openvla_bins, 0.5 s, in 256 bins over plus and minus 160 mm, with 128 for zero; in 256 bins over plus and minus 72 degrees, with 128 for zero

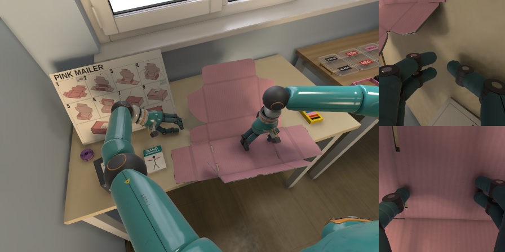R 266 63 739, 7 61 79, -96 26 -12, 84, tips 0 -51 146, 12 50 146, -12 50 146. L -48 6 795, 80 25 54, -57 59 57, 13, tips 0 15 145, 12 -15 147, -12 -14 146. Base. Camera 657, -8 -62 -78

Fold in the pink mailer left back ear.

128 128 128 128 128 128 184 128 127 128 128 129 128 128 128 128 159 135 118 128 127 129 27 128 128 128 128 128 128 128 128 128 128 128 128
